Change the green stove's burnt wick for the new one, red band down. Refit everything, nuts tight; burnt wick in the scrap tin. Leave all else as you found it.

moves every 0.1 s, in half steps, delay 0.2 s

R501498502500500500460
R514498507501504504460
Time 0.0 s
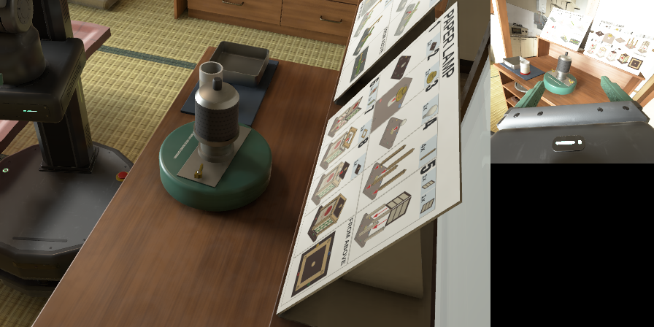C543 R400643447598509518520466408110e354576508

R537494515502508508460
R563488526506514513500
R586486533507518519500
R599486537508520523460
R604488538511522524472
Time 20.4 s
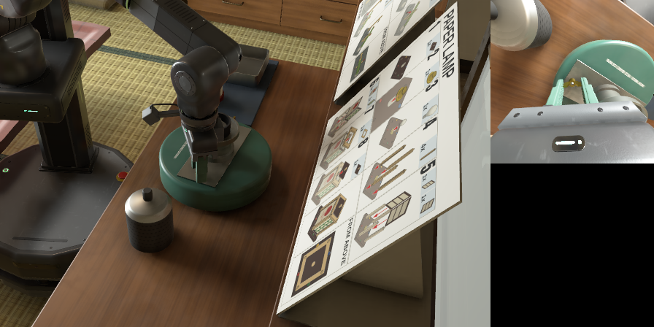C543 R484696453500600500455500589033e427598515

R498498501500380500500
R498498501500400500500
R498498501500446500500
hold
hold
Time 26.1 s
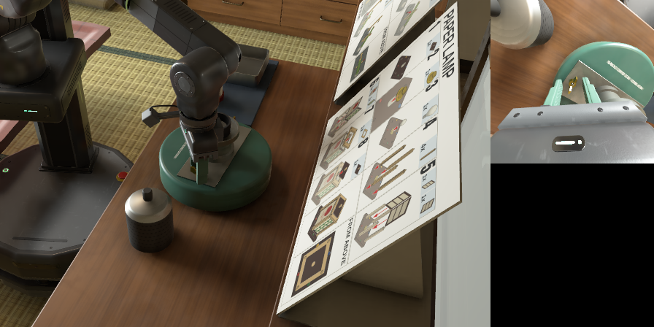C543 R484696453500600500494500600039e427598515

R498498501500620500500
R498498501500620500500
R499498502500618500500
R499498502500618500500
R499498502500616500485
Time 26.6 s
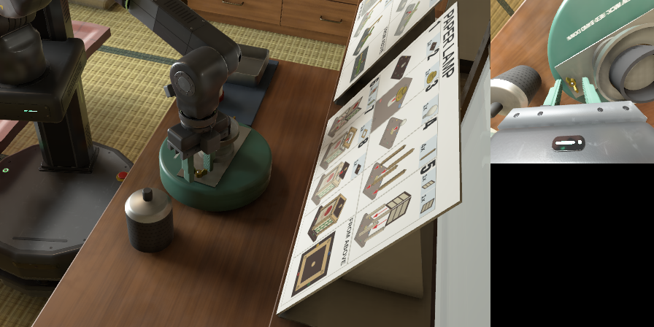C543 R483696453500600500587500549039e427598515

R499498502500580500500
R499498502500532500500
hold
hold
R498498501
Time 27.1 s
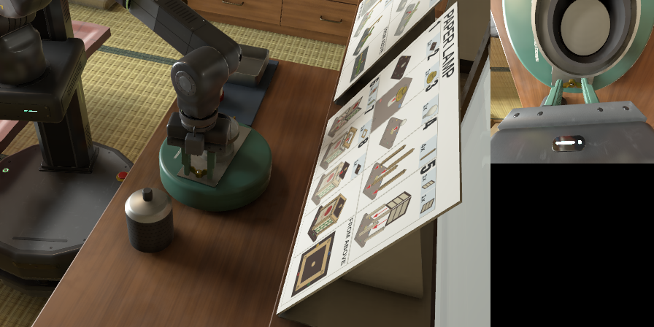C543 R483696453500600500598500482033e427598515

R498498501499496498500
R498498501499460498500
R498498501499412498500
R498498501499386498500
R498498501500382500500
R498498501500382500500
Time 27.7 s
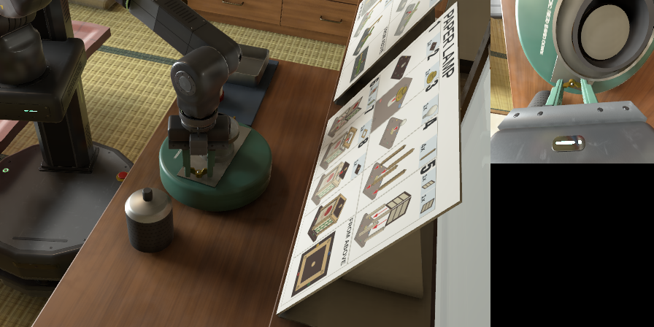C543 R483696453500600500597500525033e427598515

R499498502500380500500
R499498502500380500500
R499498502500382500500
R499498502502382499500
R499498502502380499500
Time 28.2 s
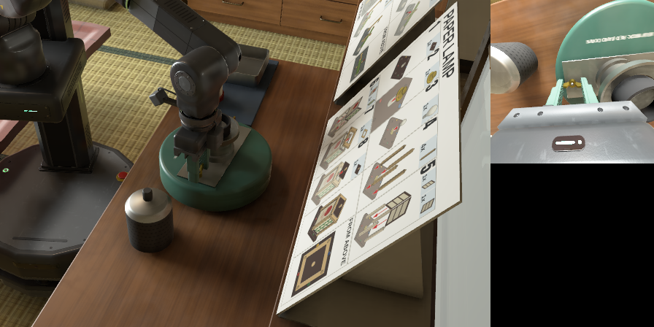C543 R483696453500600500520500598033e427598515

R499498502500380500500
R499498502500380500500
R499498502500380500500
R499498502500384500510
R499498502500422500506
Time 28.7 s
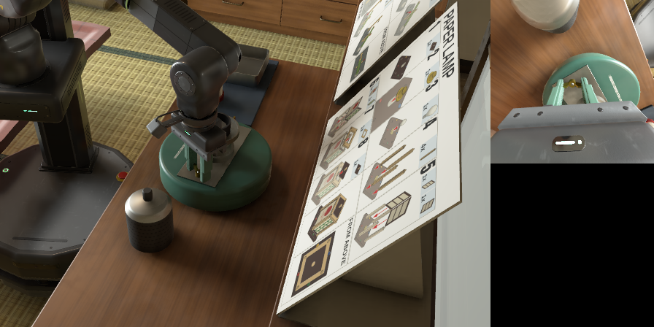C543 R483696453500600500420500560033e427598515

R499498502500468500500
hold
R498498501500504500500
R498498501500542500500
R498498501500588500500
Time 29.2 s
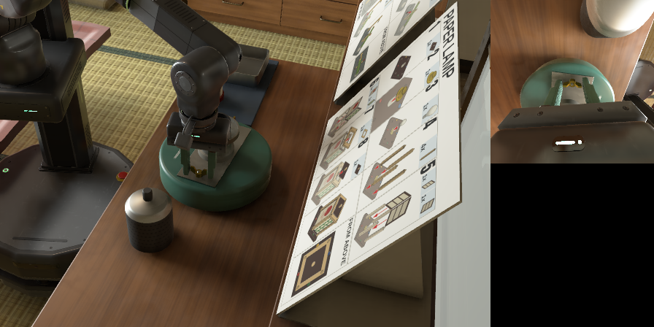C543 R484696453500600500402500518039e427598515

R499498502500612500500
R499498502500618500500
R499498502500620500500
R498498501500620500500
R498498501500618500500
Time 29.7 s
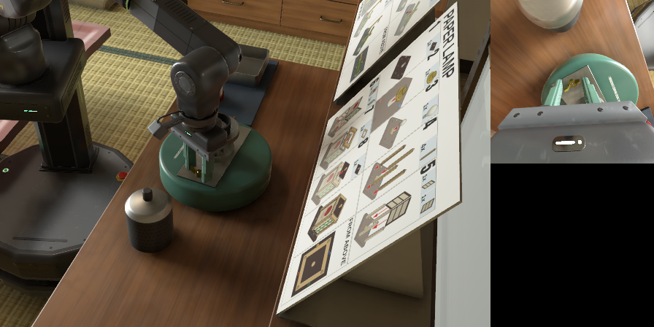C543 R484696453500600500451500587039e427598515

R498498501500618500500
R499498502500620500500
R499498502500620500500
R499498502500618500500
R498498501500618500500
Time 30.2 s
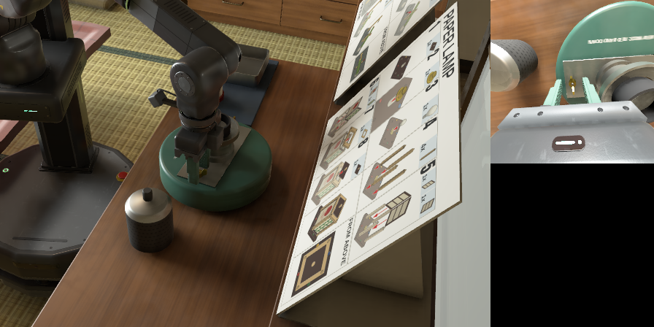C543 R483696453500600500558500582039e427598515

R498498501500620500500
R499498502500616500500
R499498502500578500500
R499498502500532500500
hold
